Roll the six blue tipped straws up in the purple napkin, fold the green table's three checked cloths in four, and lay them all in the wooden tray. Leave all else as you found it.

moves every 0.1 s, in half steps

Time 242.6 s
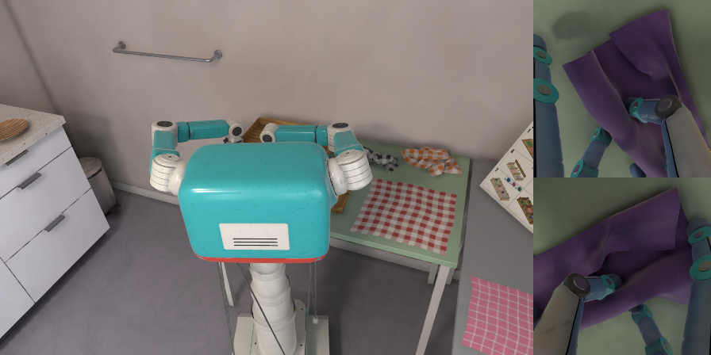C539 R486771589500600500488500401007t500490622i576500622m500510621r416500618e551707557 L450771606500600500513500599007t500510621i583500619m500489621r424500622e389698571

Ri502500499
hold
Rt500504498i502500499m500495498r498500499
R501500498i503500498m500497498r498500498
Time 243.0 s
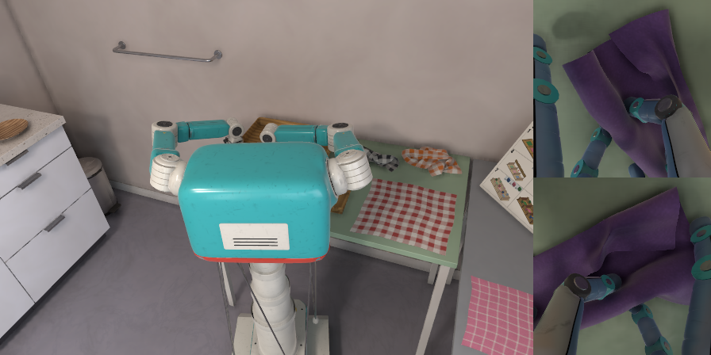C539 R486771589500600500488500401007t500490623i577500621m500510622r414500617e551707557 L450771606500600500513500599007t500510621i583500619m500489621r424500622e389698571

Rt500503499i505500497m500498499r497500498
Rt500502499i506500497r496500497
Rt500503499i506500497m500497499
hold
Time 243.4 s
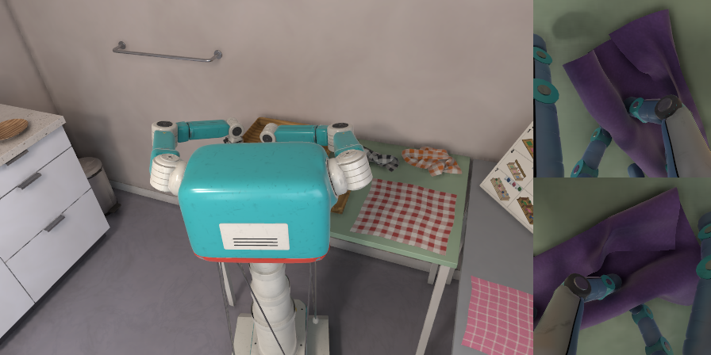C539 R486771589500600500488500401008t500490623i583500618m500511622r413500616e551707557 L450771606500600500513500599007t500510621i583500619m500489621r424500622e389698571

hold
Rt500502499i502500499m500498499r497500497
Rt500501499i502500498r496500497
Ri503500498m500499500
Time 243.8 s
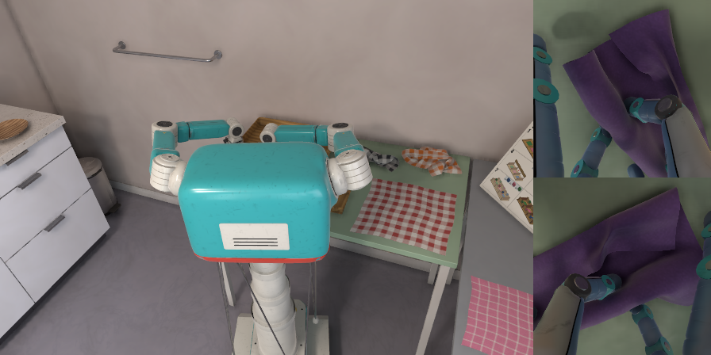C539 R487771589500600500488500401008t500490623i586500616m500511622r412500615e551707557 L450771606500600500513500599007t500510621i583500619m500489621r424500622e389698571

R501498498i503500498r495500496 L500498500
R501492498t500503499m500497499r497500498 L500492500
R501484498i499500500m500496498r499500499 L500484500500498500500
R498476499i498500501r501500500 L501476498
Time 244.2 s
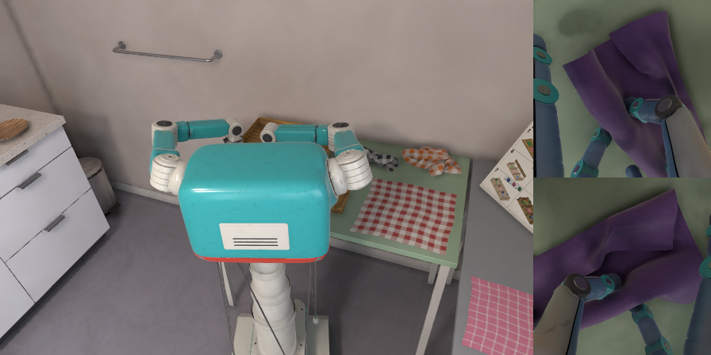C539 R487770589500600500488500401008t500489623i589500614m500511622r409500613e551706557 L450770606500600500513500599007t500510621i583500619m500489621r424500622e389697571

R498470499i498500501m500498499 L500470497
R500466497t500502499i501500500r502500502 L500468497
R500466497m500499500r501500501 L501466498502500501500
R498470499504500498500t500501500i502500499 L501470498506500499500
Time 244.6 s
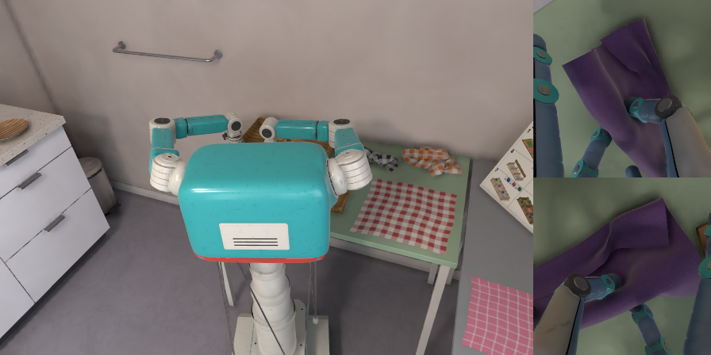C539 R487764589500600500488500401008t500489623i588500615m500511622r410500613e552703558 L450764606500600500512500599007t500510621i583500619m500489621r424500622e388694571

R498474499507500498500i502500498m500499500r497500498 L500474497507500498500
R500478497508500496500i503500497 L500476497508498496500
R500480497511500496500r494500495 L500478497509498495500
R500480497511500496500i503500498 L500480497511500496500
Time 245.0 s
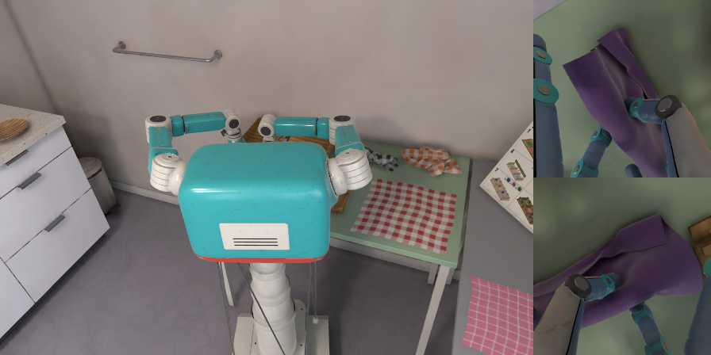C539 R487759589503600507488507401009t500489623i591500613m500511623r409500613e552700558 L450759606503600507511493599007t500510621i583500619m500489621r424500622e385691571

R500480497511500496500r496500497 L500480497511500496500
R500480497511500496500i501500499 L500480497511500496500
R500480497509500495500 L500480497509500495500
R500480497509500495500i501500499 L498480499509500495500
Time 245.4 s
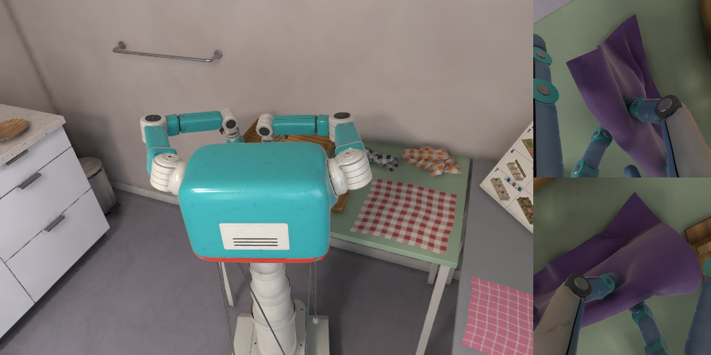C539 R487755589507599514488515402009t500489623i593500611m500511623r407500611e552697559 L450755606507599514511485598007t500510621i583500619m500490621r424500622e381689569

R498480496511500496500r498500498 L498480499511500496500
R500480497512500494500 L500480497511500496500
R501480498512500494500m500499500 L500480497511500496500t500494497m500509496r501500500
R500480497511500496500 L500480497511498496500t500497498m500505498
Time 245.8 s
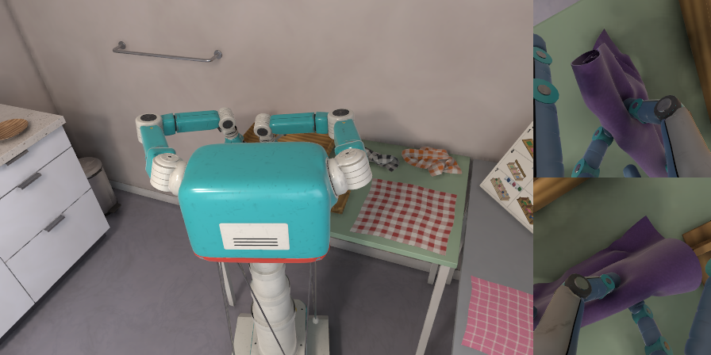C539 R486751589511597523489524404009t500489624i594500610m500511623r407500612e551694559 L450751606510597522511477597004t500509621i583500619m500492620r425500622e378688568

R500480497509500495500 L500480497512498494500t500498499m500503499r499500500
R500480497509500495500t500502499 L500480497512500494500t500499500i502500499m500502500
R500480497511500496500 L498482496509500495500i503500498m500502499r496500499
R500480497511500496500 L498480499509500495500t500497499i503500498r496500498
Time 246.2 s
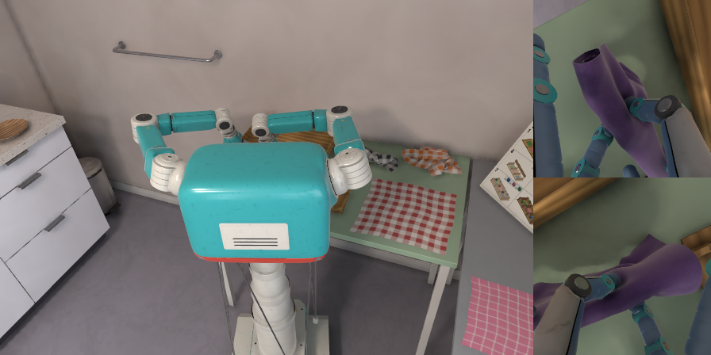C539 R486747589514594530490532406009t500489623i594500610m500512624r408500612e550691560 L450747606514594530509468594006t500510622i585500618m500491621r423500621e375686567

R500480497511500496500 L500480497511500496500t500498499i503500498m500502499r496500498
R500482497509500495500 L500482497510500497500i503500498r496500497
R500484497508500496500 L498484499507500498500i503500498r496500497
R500488497507500498500 L498488499505500496500i503500498m500502499r496500497
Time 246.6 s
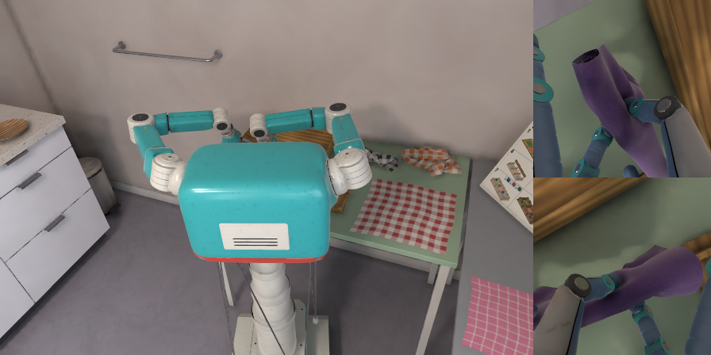C539 R486744589517591537491539408009t500489623i594500610m500512624r408500612e549689560 L450744606517592537508462592006t500510622i588500616m500490622r418500619e373685566

R501492498 L500492497504500498500r496500498
L500494497
Lt500499500i501500499r498500499
hold
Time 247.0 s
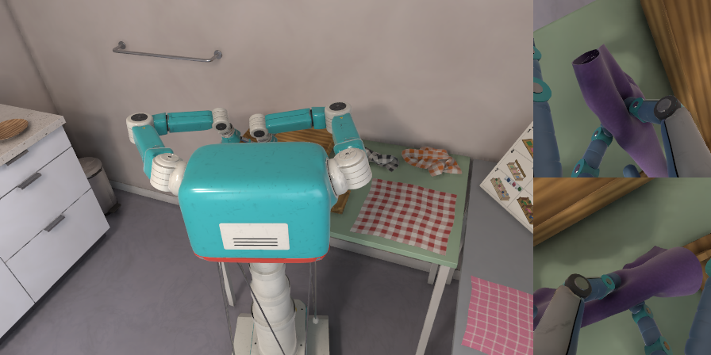C539 R487743589518591538491540409009t500489623i594500610m500512624r408500612e549688560 L450743606518591538508460591006t500510622i590500614m500490622r414500616e372685565

hold
hold
Lt500498499
hold
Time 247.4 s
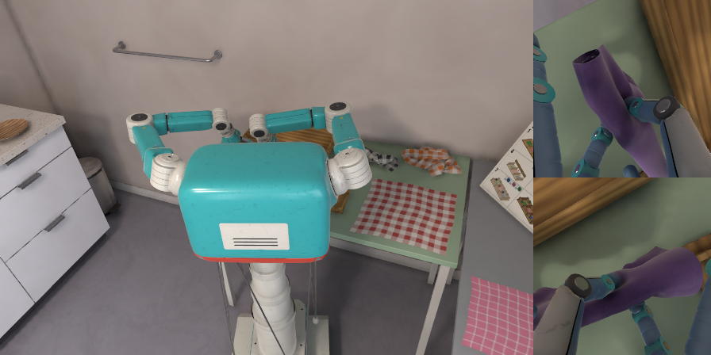C539 R487743589518591538491540409009t500489623i594500610m500512624r408500612e549688560 L450743606518591538508460591006t500510622i588500616m500490622r414500616e372685565

R498498496501500498500 L498498496503500500500
R496498492 L496500492e497498498
R493500487504500498500 L494502488504500498500e489494494
R493502482507500498500 L495502484505500496500e488498493
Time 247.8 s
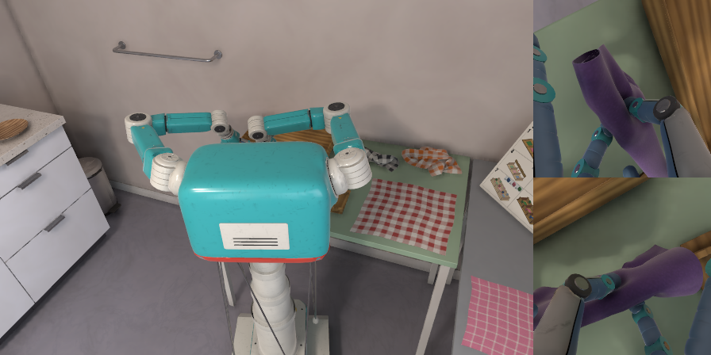C539 R486744588519590540492542410009t500489623i594500610m500512624r408500612e548688560 L450744605519590540507458590006t500510622i588500616m500490622r414500616e371684565

R493504479507500498500 L493504479507502498500e485508491
R492504478508500496500 L490506477507502498500i503500497r499500500
R488506476508498496500 L488506476508500496500
R488506476508498496500 L490508474508500496500
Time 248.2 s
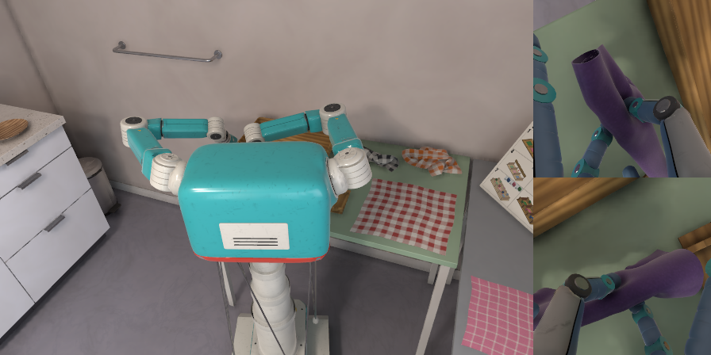C539 R483746583521587545494547412009t500489623i594500610m500512624r408500612e545689560 L447746600521587545507452588006t500510622i587500616m500490622r412500616e367686562

R492506481507500498500 L493508479507500498500i504500497r499500499
R494508485505500496500 L494510485504500498500r497500498
R497512490504500498500 L496512492504500498500r498500498
R500516500 L501516498r499500499
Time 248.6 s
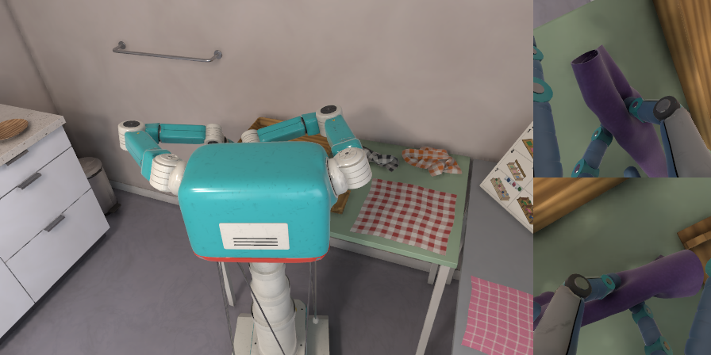C539 R482748581522585548494551414009t500489623i594500610m500512624r408500612e542690560 L446749598522585548506449586006t500510622i589500614m500490622r411500614e364689561

R504518505 L504518505
R504518508 L505518509r501500501
R505518509 L505516509
R507518511 L506516512
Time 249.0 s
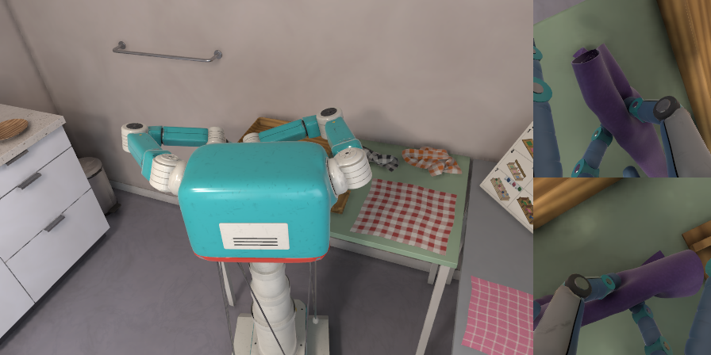C539 R483753583522585548494550414009t500489623i594500610m500512624r408500612e543693559 L448753600522585548506449586006t500510622i590500614m500490622r411500615e366692561

R507516513 L507516513r500500499
R508514516 L506514515r499500499
R508514516 L506514515r500500499
R509514515 L508514516r501500500
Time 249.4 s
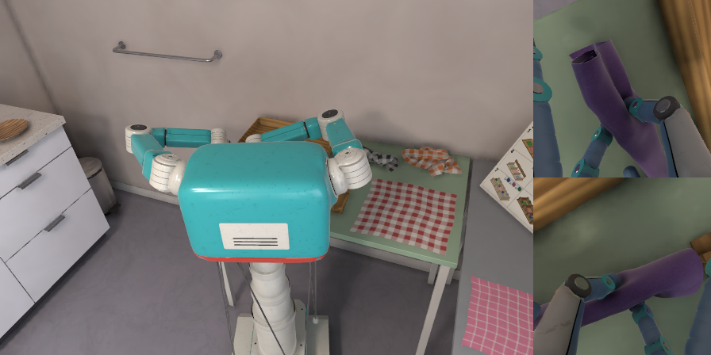C539 R485757587522585548494550414009t500489623i594500610m500512624r408500612e544695559 L449757604522585548506449586006t500510622i590500614m500490622r412500615e368694563

R509514515 L508514516
R508514516 L506514515
R508514516 L506514515
R507514513 L508512516
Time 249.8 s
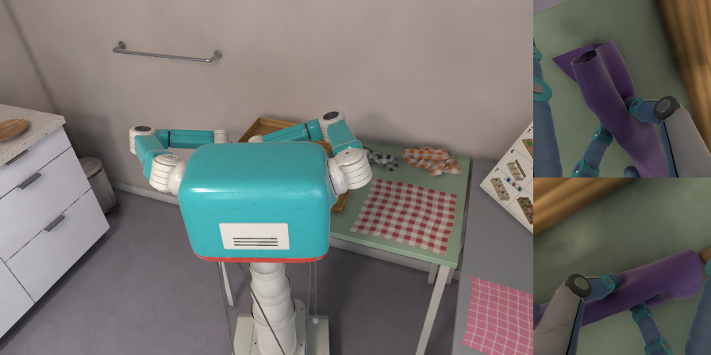C539 R487760590522585548494550414009t500489623i594500610m500512624r408500612e545696559 L451761607522585548506449586006t500510622i590500614m500490622r413500615e371697564

R509512515 L508512516
R509512517 L508512516
R508510516 L508510516
R508508516 L509508517
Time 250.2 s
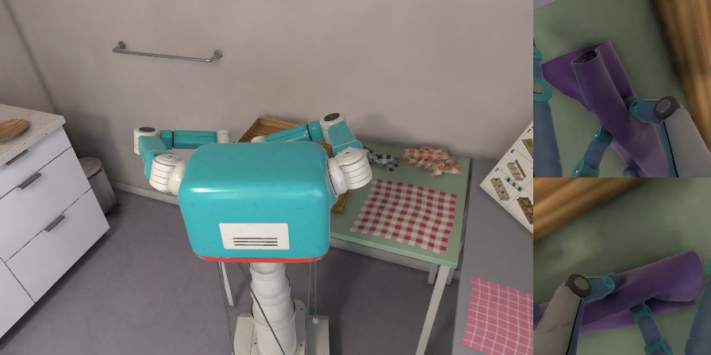C539 R489764595523585548494550414009t500489623i594500610m500512624r408500612e546698559 L453764611522585548506449586006t500510622i590500614m500490622r413500615e374699565

R509508517 L508508519
R509510517 L508508519
R508510516 L508508516m500502499
R507508513 L507506513
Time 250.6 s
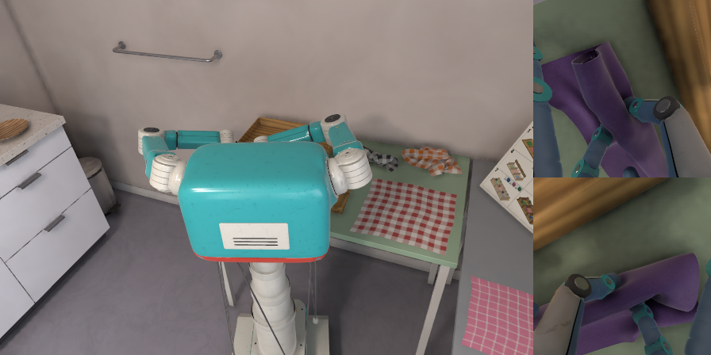C539 R491766599522585548494550414009t500489623i594500610m500512624r408500612e547699559 L455767616522585548506449586006t500510622i590500614m500490622r413500615e377700566

R505506509 L505506509
R504506505 L504506505
hold
R498498499 L500498500r500500501
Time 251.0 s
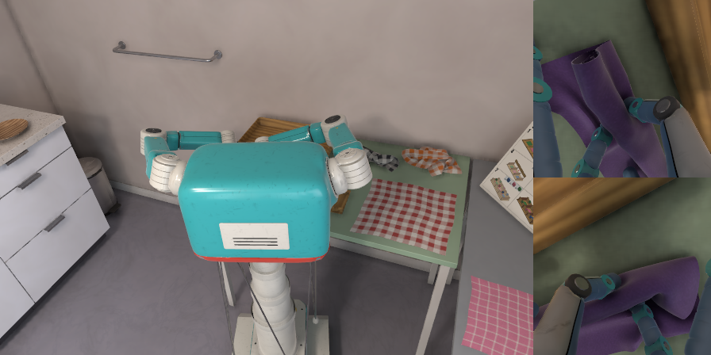C539 R491768600522585548494550414009t500489623i594500610m500512624r408500612e547700558 L456768617522585548506449586006t500510622i590500614m500490622r413500615e379701567

Li501500499m500503499
Lr501500501
hold
hold
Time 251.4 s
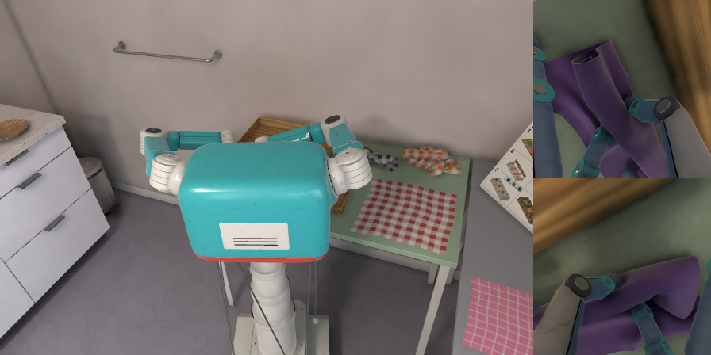C539 R491768600522585548494551414009t500489623i594500610m500512624r408500612e547700558 L456769617522585548506449586006t500510622i588500615m500490622r414500616e379701567

Lt500499500m500502499
Li503500497r499500499
Li504500497m500501500r498500499
Lt500499500r497500498
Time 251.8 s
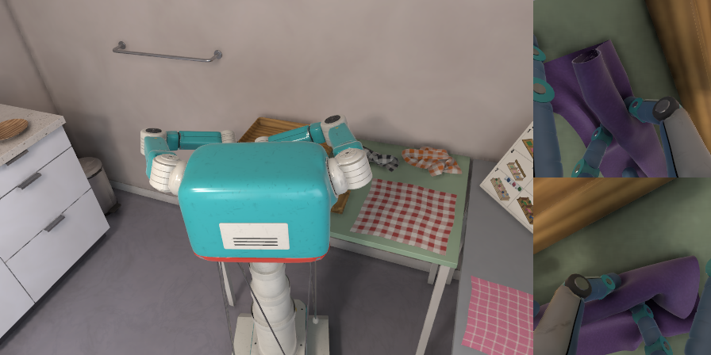C539 R491768600522585548494551414009t500489623i594500610m500512624r408500612e547700558 L456768617522585548506449586007t500510623i589500615m500489622r412500615e379701567

Li505500496r497500498
R501498498 Lm500501500r497500498
Rm500499499r497500497 Lt500501500r497500498
Rt500496500i501500499m500504499 L500498497499500502500t500505500i503500497m500496500r497500498
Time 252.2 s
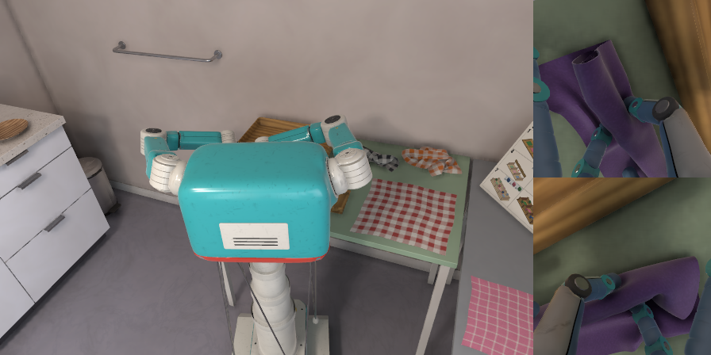C539 R491768600522585548494551414010t500489623i594500610m500512623r408500612e547700558 L456769617522585548506450586009t500511623i591500613m500488623r408500612e379701567

R500496497496500502500t500488500i502500499m500511500 L500496497496500502500t500512500m500489500r496500497
R500496497493500502500t500485500i502500498m500514500r494500495 L498496499494500501500t500515500i505500495m500486500r496500496
R500496500493500502500 L500496500493500502500i505500496m500488500
R500496500492500504500r497500497 L501496498492500504500m500493500
